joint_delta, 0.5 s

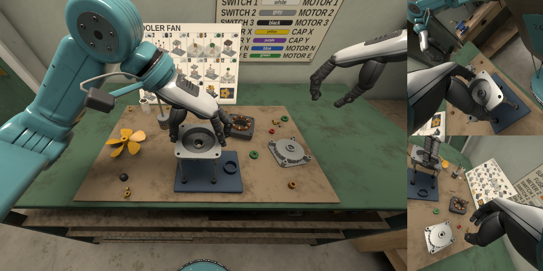R joints 149 71 -114 109 114 -66 -7, 494 -288 202, 0 0 -100, 71 70 0, 30, tips 15 24 124, 23 69 125, 6 69 125. L joints 86 21 -47 115 90 -93 -3, 410 12 156, 0 0 -100, 1 100 0, 91, tips 14 5 124, 24 -101 126, 6 -101 125. Torso joints 189. Base. Head 0 48. Camera 200 0 399, 67 0 -74, 0 -100 0

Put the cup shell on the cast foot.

R500500500500500500500501t500500500i500500500m500500500 L482508497499497506497485t501472501i499514503m500516500 B500500500
